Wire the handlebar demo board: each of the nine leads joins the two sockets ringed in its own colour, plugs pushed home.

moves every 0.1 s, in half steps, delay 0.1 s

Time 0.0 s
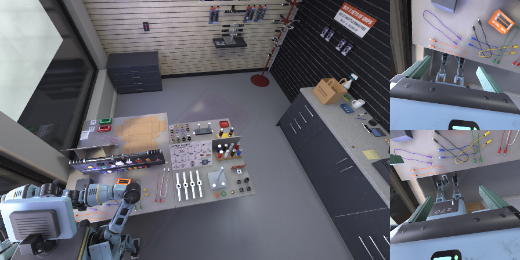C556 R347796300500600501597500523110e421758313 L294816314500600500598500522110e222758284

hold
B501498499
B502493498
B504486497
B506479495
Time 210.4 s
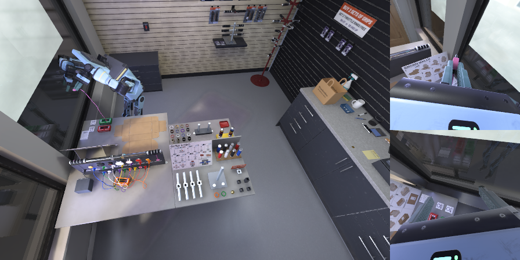C556 R182791573448575459438500579109e159765652 L254747521450543425417500556012e349755538

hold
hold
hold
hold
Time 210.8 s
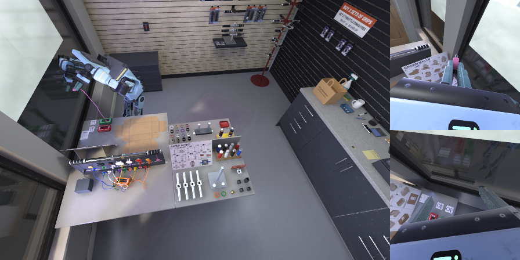C556 R182791573448575459438500579109e159765652 L254747521450543425417500556012e349755538

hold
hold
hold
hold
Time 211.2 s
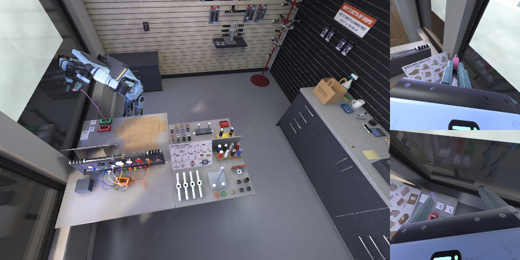C556 R182791573448575459438500579109e159765652 L254747521450543425417500556012e349755538

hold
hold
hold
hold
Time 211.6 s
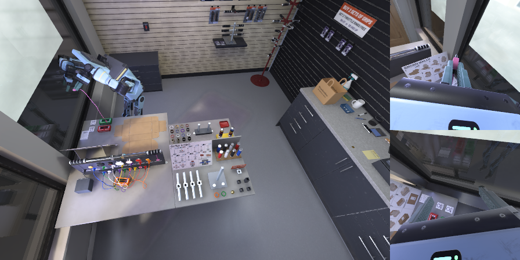C556 R182791573448575459438500579109e159765652 L254747521450543425417500556012e349755538

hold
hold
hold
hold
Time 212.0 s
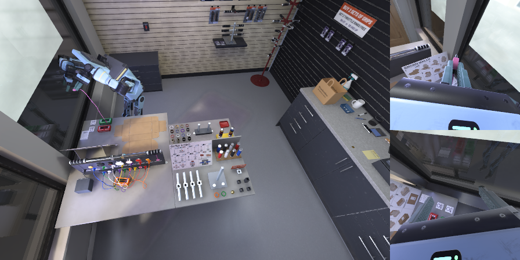C556 R182791573448575459438500579109e159765652 L254747521450543425417500556012e349755538

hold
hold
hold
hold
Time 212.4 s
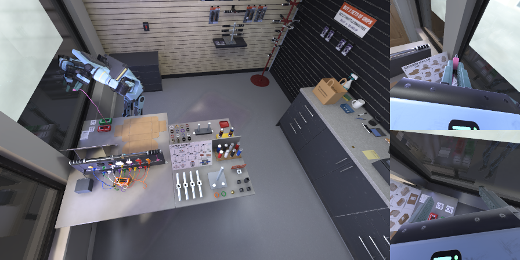C556 R182791573448575459438500579109e159765652 L254747521450543425417500556012e349755538

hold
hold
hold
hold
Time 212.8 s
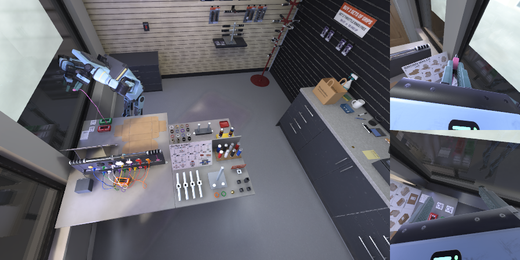C556 R182791573448575459438500579109e159765652 L254747521450543425417500556012e349755538

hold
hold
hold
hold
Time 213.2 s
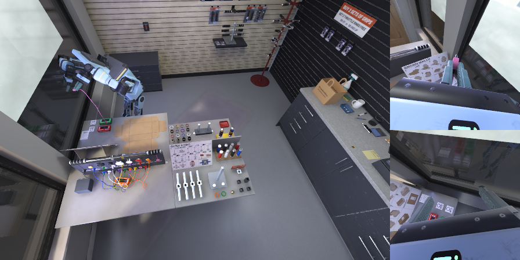C556 R182791573448575459438500579109e159765652 L254747521450543425417500556012e349755538

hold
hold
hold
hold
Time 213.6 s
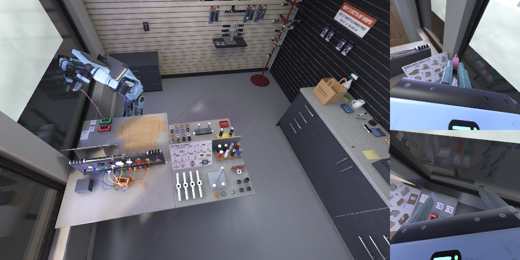C556 R182791573448575459438500579109e159765652 L254747521450543425417500556012e349755538

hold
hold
B499500503
B499501508
B499502513
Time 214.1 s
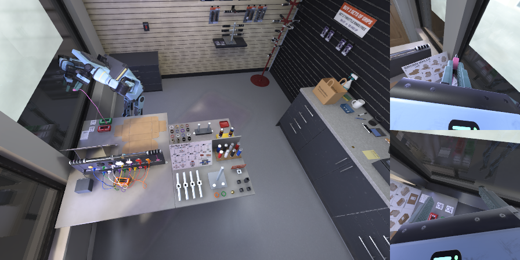C556 R183791573448575459438500578109e159765650 L255747521450543425417500555012e350755539

B498503518
B498504524
B497504529
B497505534
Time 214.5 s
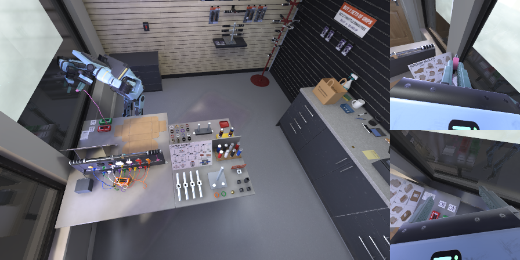C556 R189791566451575455433500574109e161765642 L264747519455543422413500550012e359755543

B496506539
B495506543
B495507548
B495507552
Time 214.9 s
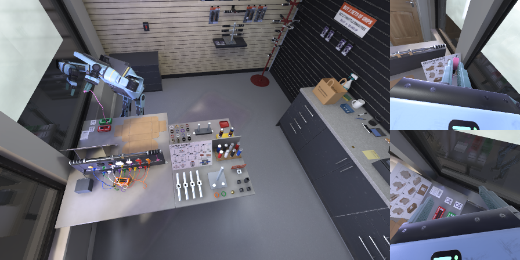C556 R203791555456575450425500566109e167765626 L283747517464543417408500539012e375755553

B494508556
B494508560
B493509564
B493510568
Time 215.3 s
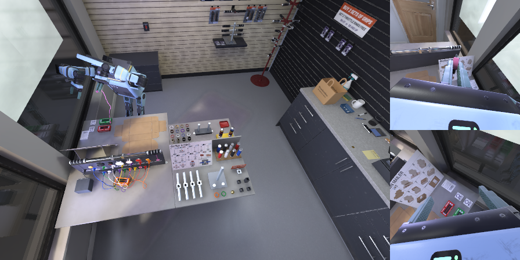C556 R224791542466575443415500552109e177765605 L310747519479543412403500523012e395755570

B492510571
B492510574
B492511577
B492511579
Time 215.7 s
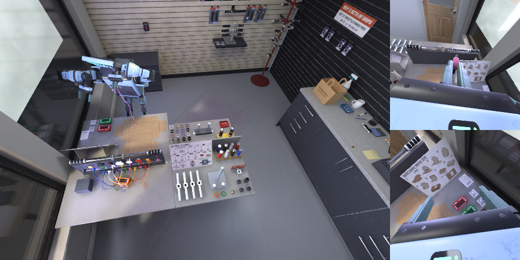C556 R258791531481575437404500530109e195765582 L347747529501543410400500499012e416755596

B491511581
B491511583
B491512585
B491512586
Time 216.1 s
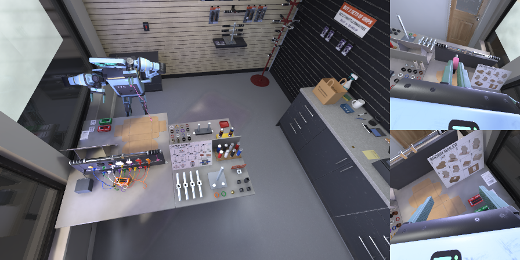C556 R290791528495575434400500508109e220765562 L377747545520543412403500477012e431755630

B491512586
B491512587
B491512587
B490512587
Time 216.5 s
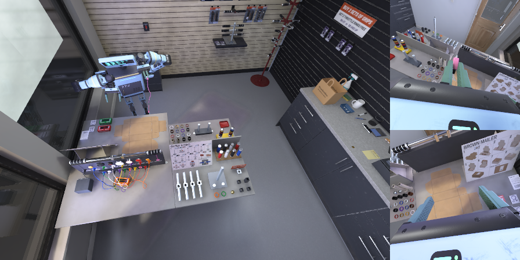C556 R328791533512575435402500482109e252765548 L408747572542543420412500453012e437755668

B490512587
B491512587
B491512585
B491512584
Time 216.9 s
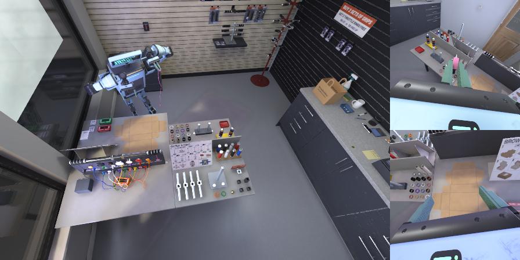C556 R363791548528575440409500457109e285765543 L430747606562543434427500432012e433755707

B491512582
B492511580
B492511578
B492510575
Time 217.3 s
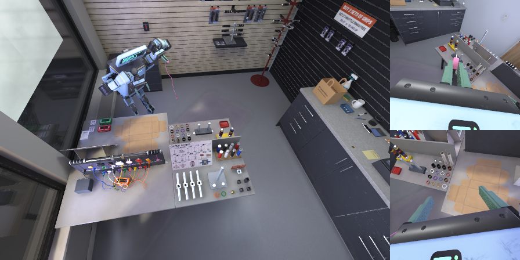C556 R391791570542575449422500437109e317765546 L442747643576543451446500416012e421755741

B492510572
B492510569
B493509566
B494509563
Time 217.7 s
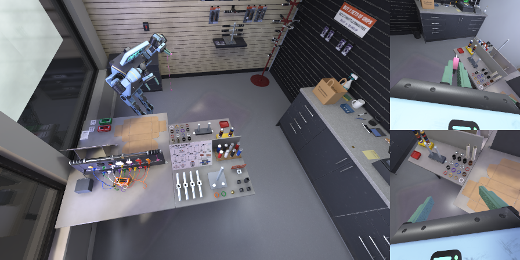C556 R411791594552575459438500422109e343765554 L445747676584543468465500406012e404755767

B494508559
B494508555
B495507550
B496506545
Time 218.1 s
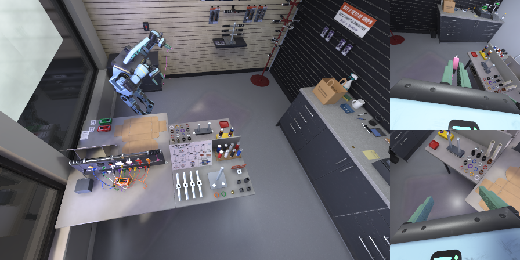C556 R424791619559575470454500411109e362765565 L442747706589543485483500401012e387755785

B496506541
B496505536
B497505531
B497504526
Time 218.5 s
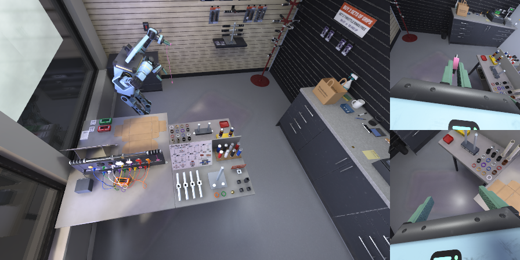C556 R429791634562575476464500407109e374765574 L437747722590543495494500400012e374755795

B498503522
B498502516
B499502511
hold
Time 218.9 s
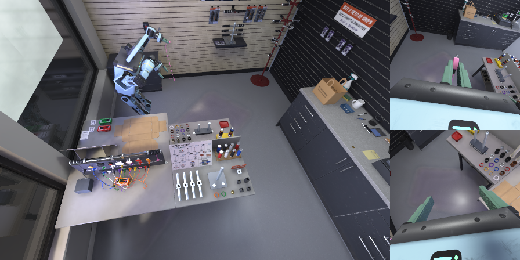C556 R431791641563575479469500405109e379765578 L435747730590543499499500400012e368755799

B503501501
B511502499
B522504498
B533506496
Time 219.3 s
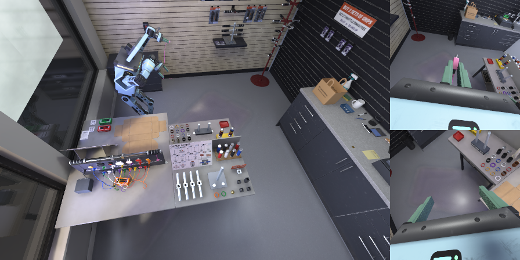C556 R433791642564575480469501405109e383765579 L436746731590543500500500400012e372755800

B543508495
B551509494
B557510493
B562512492
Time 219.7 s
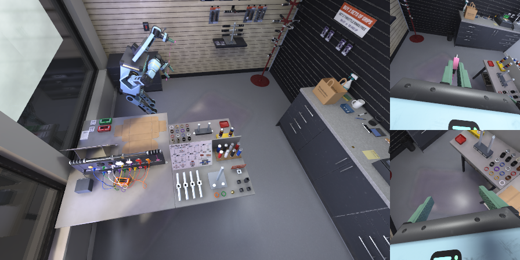C556 R452791644563575479467500405109e402765582 L457747732590543498498500400012e395755803

B566512492
B567512492
B565512493
B562512493
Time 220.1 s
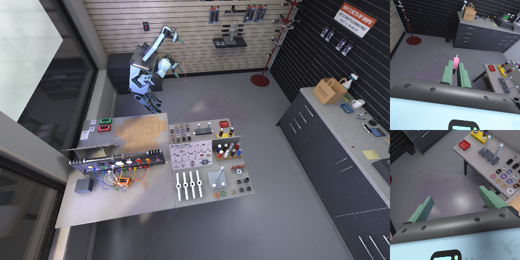C556 R480791645562575477465500406109e428765585 L487747734590544496496500400012e426755806

B558511493
B552509493
B544508495
B535507496
